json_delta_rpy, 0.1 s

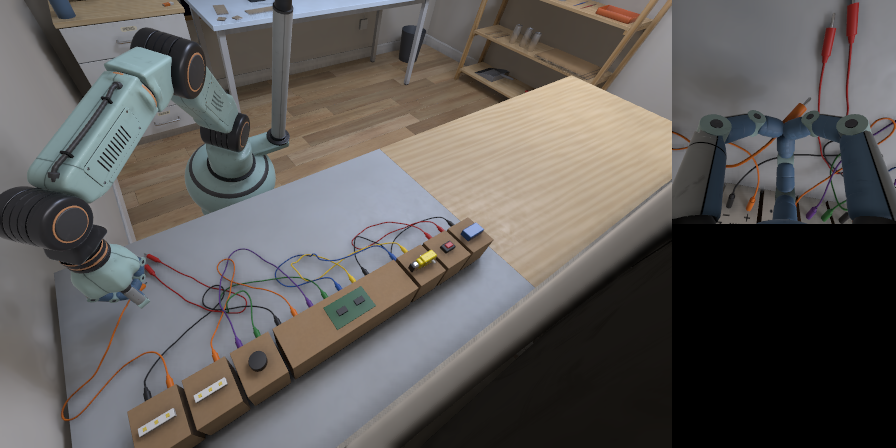R 417 -353 63, -6 2 -100, 18 98 1, 1, tips 0 -9 132, 7 4 130, -7 6 133. Base. Camera 841 -205 636, -50 39 -78, 56 83 6

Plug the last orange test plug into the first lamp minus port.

{"arm": {"position": {"x": 6.9, "y": 2.8, "z": 0.1}, "rotation": {"roll": 1.0, "pitch": -2.8, "yaw": -8.2}, "grip": 0.00}}
